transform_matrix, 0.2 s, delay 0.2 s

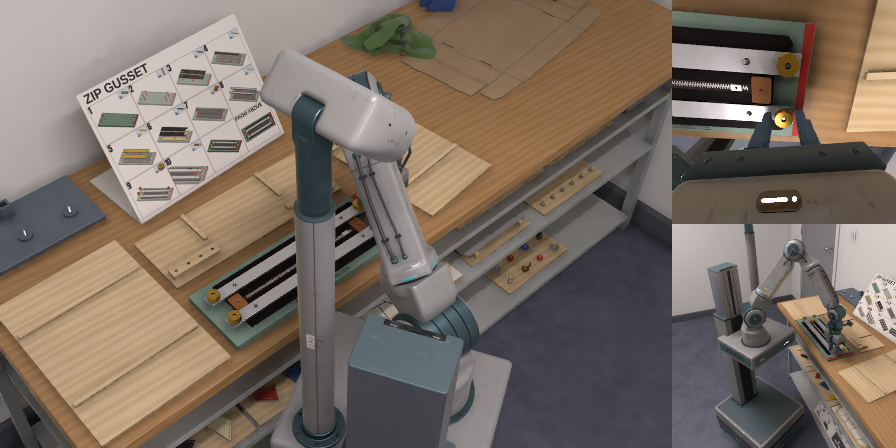R 437 202 44, 1 0 -100, 94 -34 1, 34. Base. Camera -816 -141 1379, 65 23 -72, 34 -94 0
matrix: 0.338 0.941 0.009 0.437 0.941 -0.338 0.003 0.202 0.006 0.007 -1.000 0.044; gripper: 0.034
base: 0.000 0.000 0.000

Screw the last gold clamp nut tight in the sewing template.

matrix: -0.542 0.841 0.010 0.437 0.841 0.542 0.002 0.203 -0.003 0.009 -1.000 0.045
